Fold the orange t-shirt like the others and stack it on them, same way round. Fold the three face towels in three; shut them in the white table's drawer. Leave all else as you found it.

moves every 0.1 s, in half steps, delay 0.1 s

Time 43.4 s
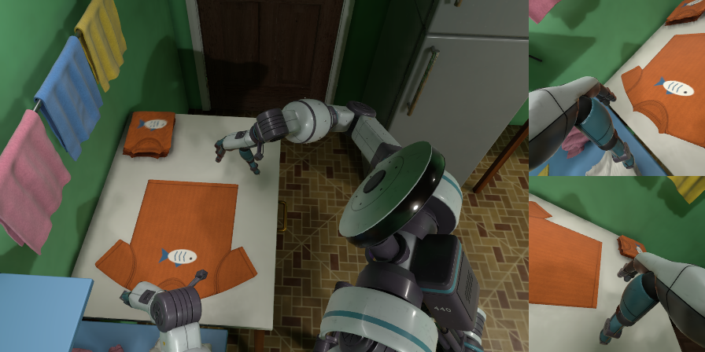C554 R481767460500600500410500543119t521486652i530630654m506630655e591762508 L430763335499600500591501457119t521513652i530370654m506370654e477762224

hold
B500499501
B500495504
B500490509
B499485514
B499480518
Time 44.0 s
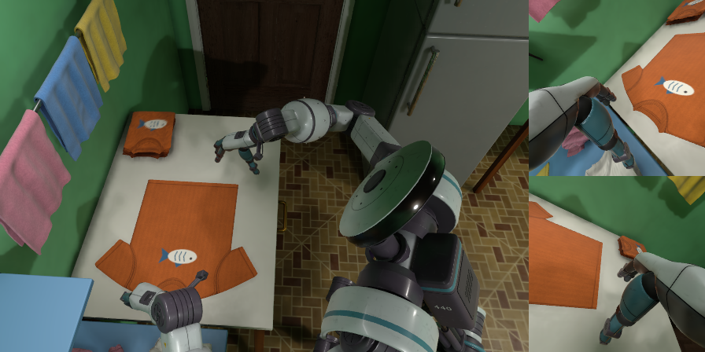C554 R480767460500600500409500541119t521486652i530630654m506630655e589762510 L431763335499600500591501459119t521513652i530370654m506370654e481762225

B499476521
B499472525
B499469528
B499466531
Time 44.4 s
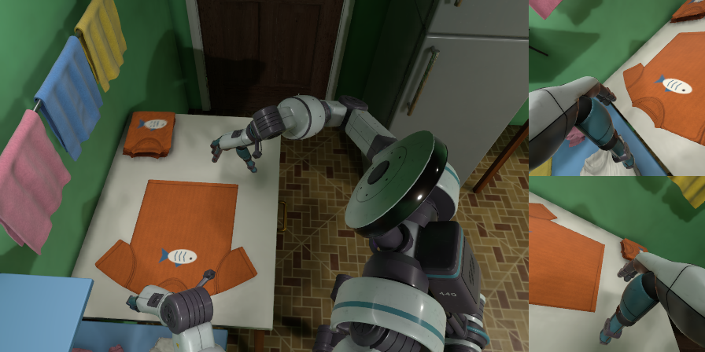C554 R478767461500600500407500536119t521486652i530630654m506630655e584762517 L436763333499600500593501464119t521513652i530370654m506370654e491762226

B499464532
B499463534
B499462535
B500462535
